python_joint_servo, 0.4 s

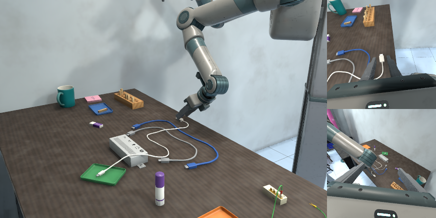R joints 61 27 -27 108 -78 89 -19, 560 -37 1317, -5 85 -53, 100 3 -5, 128. L joints 74 -21 146 124 -21 -101 15, 456 220 835, 61 -39 -70, -53 -85 0, 40. Torso joints 849. Camera 129 1504 1369, 29 -89 -36, -95 -31 0
right.servo_j([1.060, 0.474, -0.468, 1.891, -1.369, 1.553, -0.325])
right.gripper.move(0.128)
left.servo_j([1.289, -0.358, 2.543, 2.171, -0.367, -1.764, 0.254])
left.gripper.move(0.040)
torso.move(0.849)

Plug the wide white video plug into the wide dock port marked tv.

left.servo_j([1.265, -0.355, 2.556, 2.111, -0.342, -1.727, 0.262])
left.gripper.move(0.034)
